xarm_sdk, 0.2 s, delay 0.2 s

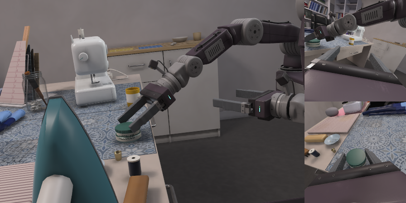R 741 124 47, 79 36 -50, 42 -91 0, 71. L 431 92 79, 62 -79 0, -79 -62 0, 110. Camera 710 959 333, -5 -96 -26, -99 8 -10
right.set_servo_cartesian([740.8, 124.5, 47.1, 179.6, -59.9, 24.9])
right.set_gripper_position(551)
left.set_servo_cartesian([430.7, 92.0, 78.6, -72.1, -89.7, -159.7])
left.set_gripper_position(850)

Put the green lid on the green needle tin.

right.set_servo_cartesian([740.0, 124.2, 43.8, 179.6, -60.0, 24.9])
right.set_gripper_position(473)
left.set_servo_cartesian([430.8, 91.9, 78.6, -61.8, -89.7, -170.0])
